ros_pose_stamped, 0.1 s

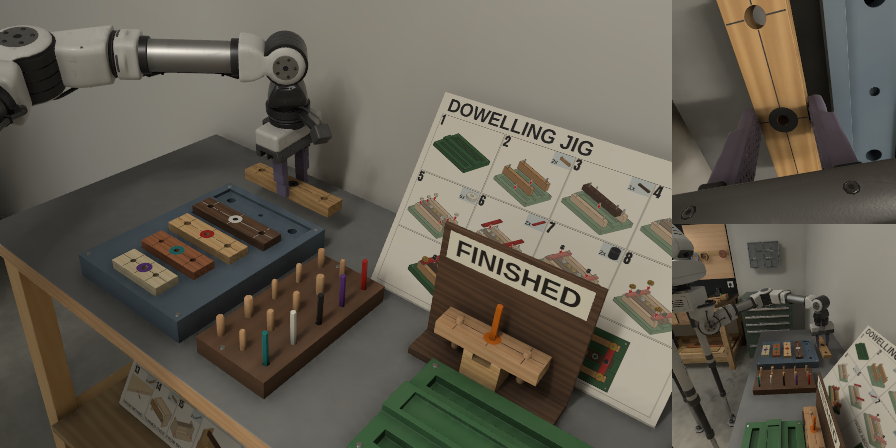R 827 -121 39, 11 0 -99, -99 10 -11, 38. Base. Camera 43 -670 571, 73 43 -54, 53 -84 5
pose: {position: {x: 0.8268, y: -0.1209, z: 0.0393}, orientation: {x: -0.671, y: 0.740, z: -0.035, w: 0.042}}
gripper: {position: 0.0379}
base: {forward: 0.0000, left: 0.0000, turn_left: 0.000}

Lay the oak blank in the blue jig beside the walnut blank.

pose: {position: {x: 0.7773, y: -0.1115, z: 0.0514}, orientation: {x: -0.665, y: 0.746, z: -0.014, w: 0.027}}
gripper: {position: 0.0008}
base: {forward: -0.0003, left: 0.0000, turn_left: 0.000}
